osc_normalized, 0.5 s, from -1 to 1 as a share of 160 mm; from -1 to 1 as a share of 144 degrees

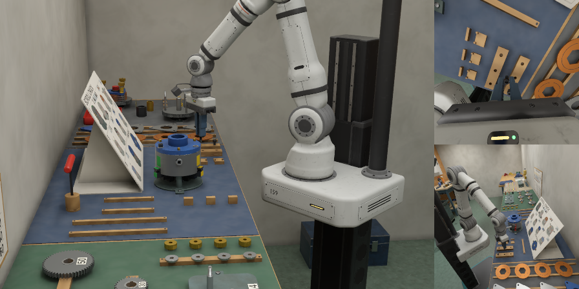R 166 -363 71, 0 0 -100, -20 -98 0, 12. Base. Camera 1477 1013 611, -68 -67 -29, -71 71 1

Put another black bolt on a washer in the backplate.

[0.435, 0.415, 0.325, 0.002, -0.002, 0.364, 1.00, 0.000, 0.000, 0.000]
